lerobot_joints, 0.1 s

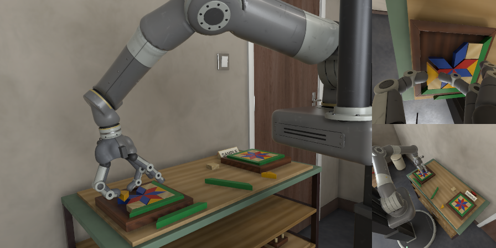R joints -93 68 -53 84 30 71 85, 387 507 877, 4 -14 -99, 26 -96 15, 22, tips 0 -25 158, 30 111 167, 0 20 161, -30 110 168. Torso joints 828. Base. Camera -400 635 1182, 91 -39 -14, -40 -92 -5
{"j1.pos": -92.6, "j2.pos": 68.1, "j3.pos": -53.0, "j4.pos": 83.8, "j5.pos": 30.5, "j6.pos": 71.4, "j7.pos": 84.8, "grip.pos": 14, "thumb_x.pos": 0.0, "thumb_y.pos": -25.3, "thumb_z.pos": 157.9, "index_x.pos": 30.3, "index_y.pos": 110.6, "index_z.pos": 167.5, "middle_x.pos": 0.0, "middle_y.pos": 19.6, "middle_z.pos": 160.6, "ring_x.pos": -30.3, "ring_y.pos": 110.1, "ring_z.pos": 168.0, "t1.pos": 828.4, "forward.pos": 0.0, "left.pos": 0.0, "turn_left.pos": 0.0}

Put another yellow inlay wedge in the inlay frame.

{"j1.pos": -92.5, "j2.pos": 68.0, "j3.pos": -52.7, "j4.pos": 84.0, "j5.pos": 31.0, "j6.pos": 70.9, "j7.pos": 84.6, "grip.pos": 5, "thumb_x.pos": 0.0, "thumb_y.pos": -23.5, "thumb_z.pos": 157.2, "index_x.pos": 30.3, "index_y.pos": 111.3, "index_z.pos": 167.4, "middle_x.pos": 0.0, "middle_y.pos": 16.4, "middle_z.pos": 159.2, "ring_x.pos": -30.3, "ring_y.pos": 110.2, "ring_z.pos": 167.9, "t1.pos": 828.4, "forward.pos": 0.0, "left.pos": 0.0, "turn_left.pos": 0.0}
